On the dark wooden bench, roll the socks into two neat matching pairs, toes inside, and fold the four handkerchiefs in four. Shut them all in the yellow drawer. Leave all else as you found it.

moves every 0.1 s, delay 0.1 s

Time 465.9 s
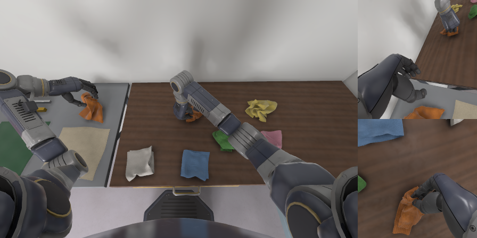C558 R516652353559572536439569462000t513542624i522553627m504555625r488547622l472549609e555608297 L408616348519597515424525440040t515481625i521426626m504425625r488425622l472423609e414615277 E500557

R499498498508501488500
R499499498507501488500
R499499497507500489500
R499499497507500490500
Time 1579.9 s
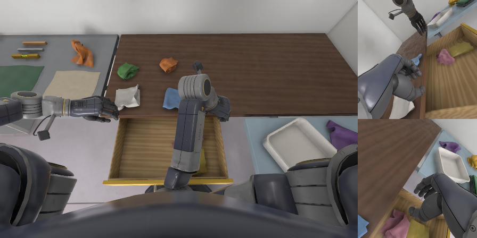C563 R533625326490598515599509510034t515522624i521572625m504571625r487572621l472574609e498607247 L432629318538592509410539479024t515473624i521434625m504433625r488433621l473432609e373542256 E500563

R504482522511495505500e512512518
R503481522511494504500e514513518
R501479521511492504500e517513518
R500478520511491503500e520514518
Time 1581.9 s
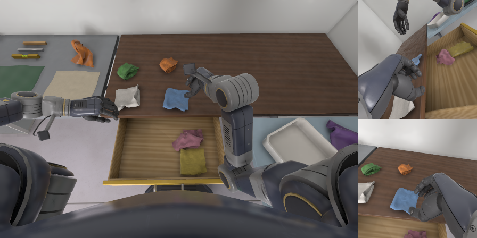C563 R506603334453587513514493599034t515522624i521572625m504571625r487572621l472574609e549627267 L432629318538592509410539479024t515473624i521434625m504433625r488433621l473432609e373542256 E500563

R501486507511483493500e519495518
R505487508511484492500e521494517
R508490508510485491500e524493515
R510493506510486490500e527492512
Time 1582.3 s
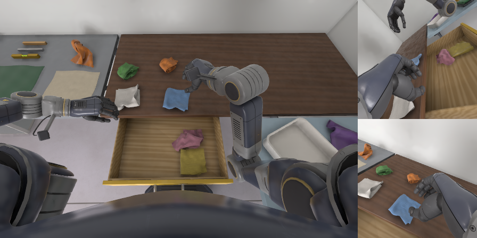C563 R507597337460590516487478597034t515522624i521572625m504571625r487572621l472574609e558624274 L432629318538592509410539479024t515473624i521434625m504433625r488433621l473432609e373542256 E500563

R512497505509487490500e529492509
R514500503507487489500e530492506
R516503502506488489500e530491503
R517506501505488489500e531491499
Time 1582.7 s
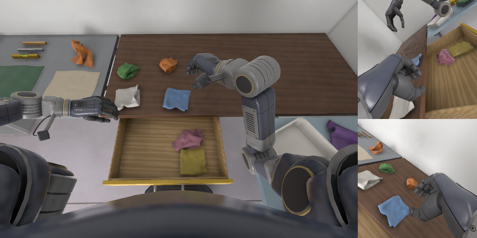C563 R513597340472594520463470588034t515522624i521572625m504571625r487572621l472574609e571620277 L432629318538592509410539479024t515473624i521434625m504433625r488433621l473432609e373542256 E500563

R518510499504489489500e532491496
R520512497502490490500e531491493
R521514495501490490500e530490491
R522515494500491491500e529490488
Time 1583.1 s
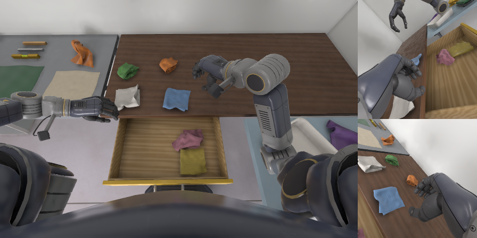C563 R521602339484597521445474579034t515522624i521572625m504571625r487572621l472574609e584616274 L432629317538592509410539479024t515473624i521434625m504433625r488433621l473432609e373542256 E500563

R522516493499492492500e527490486
R522517491497492493500e525489485
R522517490497493494500e523489483
R521517489497494495500e521490482
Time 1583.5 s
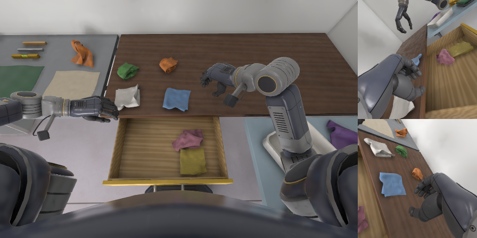C563 R531609336493598517432483572034t515522624i521572625m504571625r487572621l472574609e595612266 L432629317538592509410539479024t515473624i521434625m504433625r488433621l473432609e373542256 E500563

R520517488496495495500e519490482
R519516487496495496500e517490482
R518515486496496497500e515491481
R517514487496497498500e513491482
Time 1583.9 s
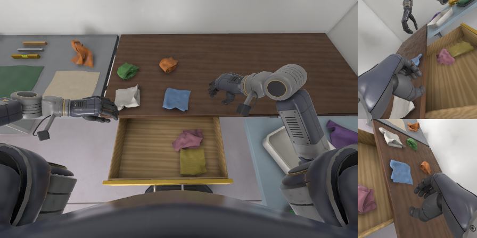C563 R539617331499599511426492567034t515522624i521572625m504571625r487572621l472574609e603608258 L432629318538592509410539479024t515473624i521434625m504433625r488433621l473432609e373542256 E500563

R515513487496497499500e510492483
R513512487496497499500e508493485
R511510488496498499500e508493486
R510508489497498500500e506494488
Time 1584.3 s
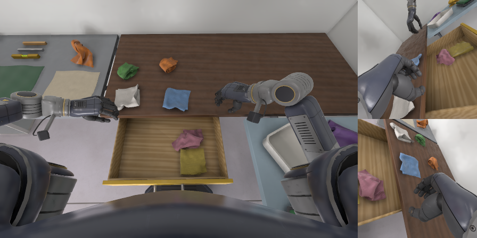C563 R545623325500600505423497564034t515522624i521572625m504571625r487572621l472574609e607605250 L432629318538592509410539479024t515473624i521434625m504433625r488433621l473432609e373542256 E500563

R509507490497499500500e505495489
R507506492497499500500e504496491
R505505493e503496493
R504503495
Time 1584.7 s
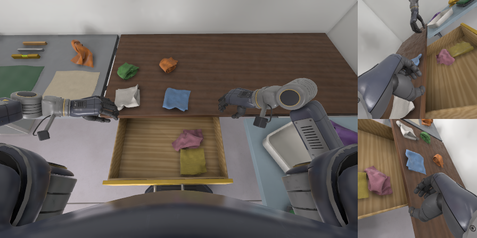C563 R549626321500600501422500562034t515522624i521572625m504571625r487572621l472574609e608603246 L432629318538592509410539479024t515473624i521434625m504433625r488433621l473432609e373542256 E500563

R503502496499500500500
hold
hold
Ri500499500m500499500l500499500
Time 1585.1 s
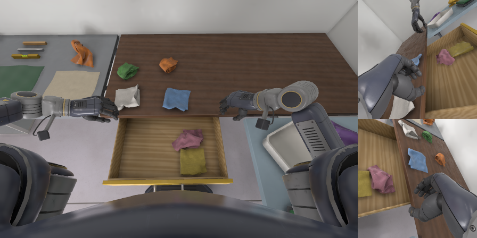C563 R549627320500600500422500562034t515522624i521572625m504571625r487572621l472574609e609603245 L432629318538592509410539479024t515473624i521434625m504433625r488433621l473432609e373542256 E500563

R496500498500501500500t500503500i500498500r500497500l500497500
R492500497500503500500t501516497i500492499m500496499l500497500
R490501496501504500500t500504500i500498500m500499500
R490502495501504500500t501515496i500491498m500494499
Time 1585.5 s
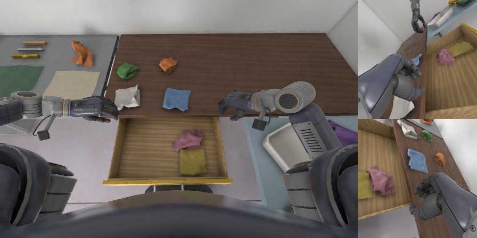C563 R547627320500600500424500565021t516532623i521566625m504569625r487569621l472571609e607604245 L432629318538592509410539479024t515473624i521434625m504433625r488433621l473432609e373542256 E500563

R490502495500504500500t499494501i500501500m500499500
R489502495500505500500i500502501
R487503494500505501500 L501500500
R486504494500505501500
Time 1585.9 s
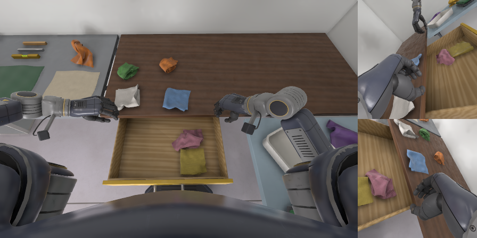C563 R541629318500600500429500570025t515527624i521567626m504567625r487569621l472571609e605607244 L432629318538592509410539479024t515473624i521434625m504433625r488433621l473432609e373542257 E500563

R485504494500506500500
R484505493500507500500
R483506493500507500500
R482507493500508500500
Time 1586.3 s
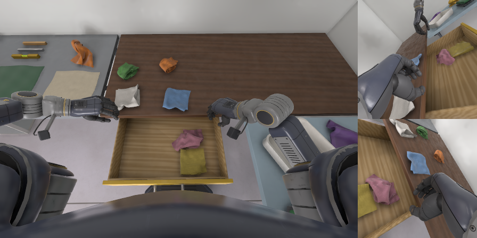C563 R534631315500600500436500577027t514526624i521568626m504568625r487569621l472571609e600611244 L432629318538592509410539479024t515473624i521434625m504433625r488433621l473432609e373542257 E500563

R480508493500508500500
R480509493500509500500
R480510493501509500500
R479511493501510500500
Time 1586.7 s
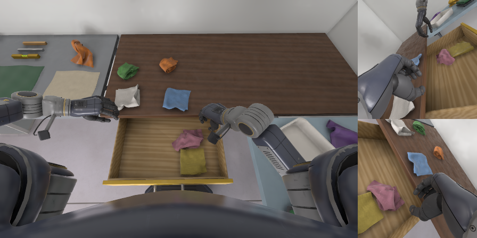C563 R525635313500600500447500585027t514526624i521568626m504568625r487569621l472571609e594616245 L432629318538592509410539479024t515473624i521434625m504433625r488433621l473432609e373542257 E500563

R478512493500510500500
R478513493500509500500
R478514494500509500500
R478515494500509500500
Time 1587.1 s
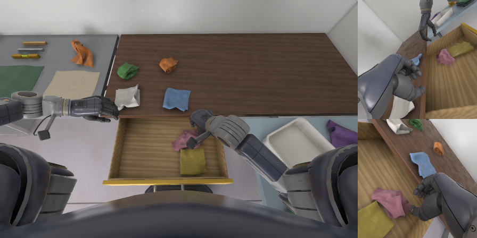C563 R515641310500600500460500592027t514526624i521568626m504568625r487569621l472571609e587621247 L432629318538592509410539479024t515473624i521434625m504433625r488433621l473432609e373542257 E500563

R479517494500509500500e486507507
R480518494500509500500e489505510
R482518495501509500500e490504511 L501499499
R485518496501508500500e491503510
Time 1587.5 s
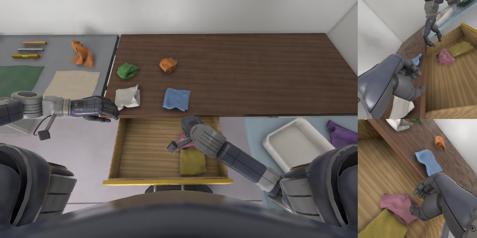C563 R506649308500600500473500596027t514526624i521568626m504568625r487569621l472571609e581624251 L432629318538592509410539479024t515473624i521434625m504433625r488433621l473432609e373542257 E500563

R488517497500507500500e491503509
R489517497500507500500e492503509
R492516498500506500500e494501509
R494515499500505500500e497500508
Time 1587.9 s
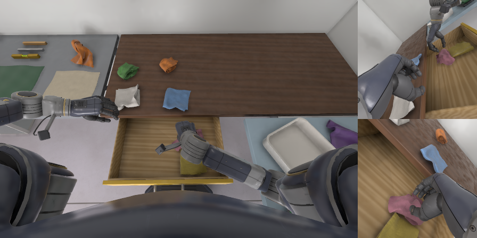C563 R501656307500600500484500599027t514526624i521568626m504568625r487569621l472571609e578624255 L432629318538592509410539479024t515473624i521434625m504433625r488433621l473432609e373542257 E500563

R495514499e497500504
R496514499500502501500e498501501
R497513499
R498512499500501500500
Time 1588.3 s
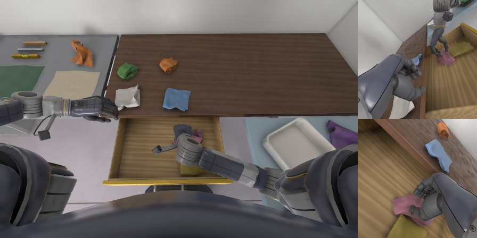C563 R499663307500600500487500599027t514526624i521568626m504568625r487569621l472571609e577625256 L432629318538592509410539479024t515473624i521434625m504433625r488433621l473432609e373542257 E500563

R498511499500501500500
R498510499500501500500
R499510499
R500509500500501500500
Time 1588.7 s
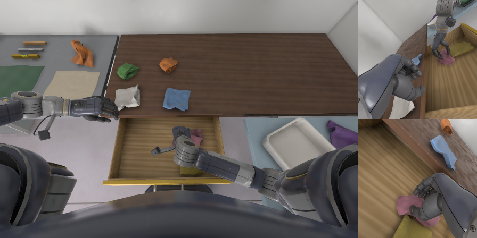C563 R498668307500600500489500599027t514526624i521568626m504568625r487569621l472571609e576625256 L432629318538592509410539479024t515473624i521434625m504433625r488433621l473432609e373542257 E500563

R501505500
hold
R501500499
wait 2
R500501499
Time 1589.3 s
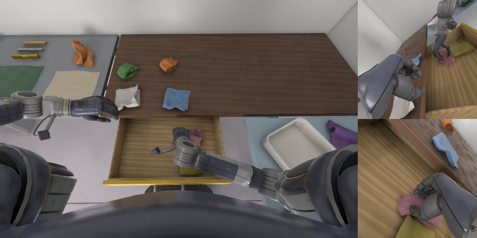C563 R498669307500600500489500599027t514526624i521568626m504568625r487569621l472571609e576625256 L432629318538592509410539479024t515473624i521434625m504433625r488433621l473432609e373542257 E500563

R500503499
R500505499
R500507499
R500508499
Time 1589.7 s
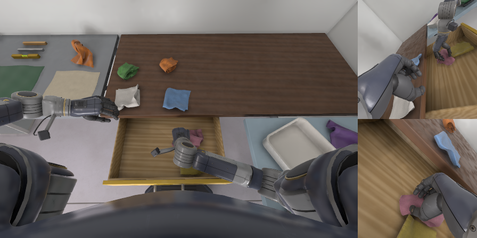C563 R497672307500600500489500599027t514526624i521568626m504568625r487569621l472571609e575625256 L432629318538592509410539479024t515473624i521434625m504433625r488433621l473432609e373542257 E500563

R500509499501501501500
R500508499
R500507499500500500500
R500506499
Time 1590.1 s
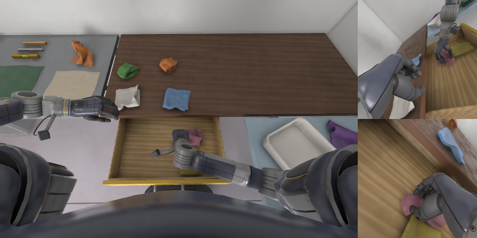C563 R497675307500600500490500600027t514526624i521568626m504568625r487569621l472571609e576625256 L432629318538592509410539479024t515473624i521434625m504433625r488433621l473432609e373542257 E500563

R501504500
R501502500
hold
hold
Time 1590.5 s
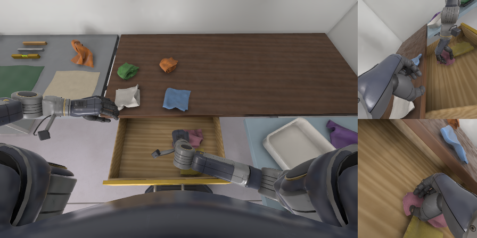C563 R497677307500600500490500599027t514526624i521568626m504568625r487569621l472571609e575625256 L432629318538592509410539479024t515473624i521434625m504433625r488433621l473432609e373542257 E500563

hold
R501501499
hold
R501501499
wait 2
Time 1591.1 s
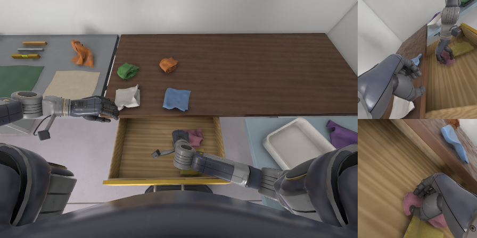C563 R497677307500600500490500599027t514526624i521568626m504568625r487569621l472571609e576625256 L432629318538592509410539479024t515473624i521434625m504433625r488433621l473432609e373542257 E500563

hold
Rt501504501i500494500m500496501r500495500l500495500
R500501499
R500502499t500504500i500493499m500495500r500495500l500495500
R501502500t500505500i500493500m500494500r500495500l500495500
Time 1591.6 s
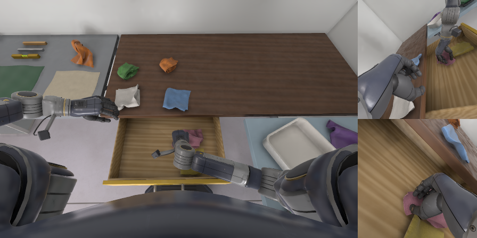C563 R497678307500600500490500599018t515529625i521561625m504563626r487564621l472566609e575625256 L432629318538592509410539479024t515473624i521434625m504433625r488433621l473432609e373542257 E500563

R501501500t500505500m500494500r500495500l500495500
R501501499t500505500i500495500m500494500r500495500l500495500
R501502499t500505500i500493500m500494500r500495500l500495500
R501502499t500505500m500494500r500495500l500495500
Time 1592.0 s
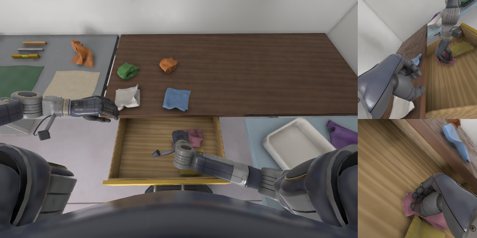C563 R497679307500600500490500599005t515535625i521555626m504556626r487558622l472559609e576625256 L432629318538592509410539479024t515473624i521434625m504433625r488433621l473432609e373542257 E500563

R501502499t500505500i500493499m500494500r500495500l501495500
Rt500506499i500494498m500494499r501495500l501495500
R501501499t500506500m500494499r501495500l500495500
R501502499t500507500r500495500l500495500
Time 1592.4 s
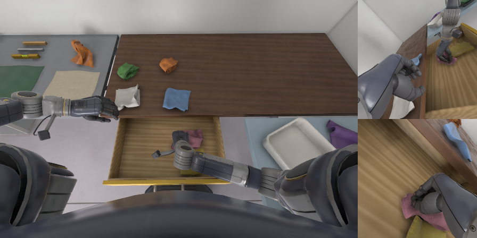C563 R497679307500600500490500599000t515539625i521550625m504548625r488551622l472553609e576625256 L432629318538592509410539479024t515473624i521434625m504433625r488433621l473432609e373542257 E500563

Rr500496500l500496500
R500501500t501510496i499495498m501497499r500497500
R500502500t503527489i498485494m501494497
R501502499t505539480i497477489m501491495
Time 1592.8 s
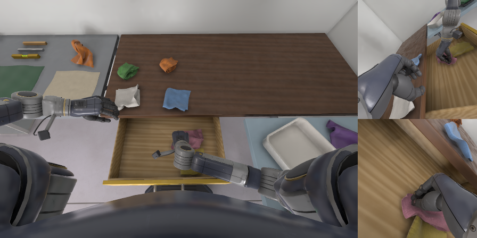C563 R497680307500600500490500599000t515544625i522551626m504545624r488547622l472549609e575625256 L432629318538592509410539479024t515473624i521434625m504433625r488433621l473432609e373542257 E500563

R501502499t506541477i496474487m501491494
hold
hold
R500503499
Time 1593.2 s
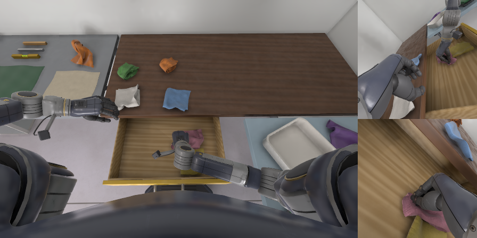C563 R497680307500600501490499600000t515548624i523550626m504544624r488547622l472549609e575625256 L432629318538592509410539479024t515473624i521434625m504433625r488433621l473432609e373542257 E500563

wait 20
R501500498
R501497498
R501494499
R501491500
